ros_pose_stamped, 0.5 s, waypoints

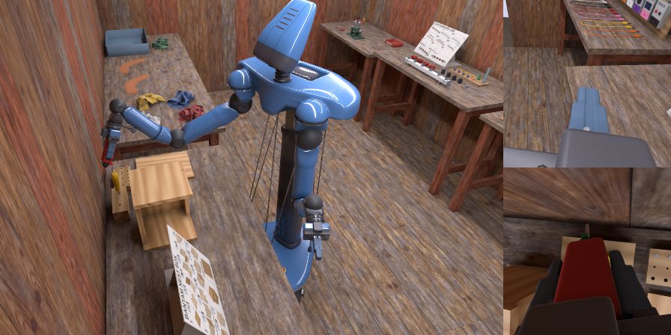R 689 -457 313, 47 10 -88, -16 -97 -20, 46. L 401 553 248, 67 69 -27, 72 -70 0, 0. Base. Camera 1199 1023 1300, -56 -58 -60, -73 69 2
right_pose: {position: {x: 0.6890, y: -0.4575, z: 0.3131}, orientation: {x: -0.964, y: 0.103, z: -0.234, w: 0.077}}
right_gripper: {position: 0.0461}
left_pose: {position: {x: 0.4013, y: 0.5533, z: 0.2485}, orientation: {x: -0.733, y: -0.309, z: -0.558, w: 0.236}}
left_gripper: {position: 0.0000}
base: {forward: 0.0000, left: 0.0000, turn_left: 0.000}

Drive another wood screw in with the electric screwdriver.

right_pose: {position: {x: 0.6609, y: -0.5317, z: 0.2728}, orientation: {x: -0.972, y: 0.175, z: -0.153, w: 0.017}}
right_gripper: {position: 0.0362}
left_pose: {position: {x: 0.4012, y: 0.5537, z: 0.2481}, orientation: {x: -0.733, y: -0.309, z: -0.558, w: 0.236}}
left_gripper: {position: 0.0002}
base: {forward: 0.0000, left: 0.0001, turn_left: 0.001}
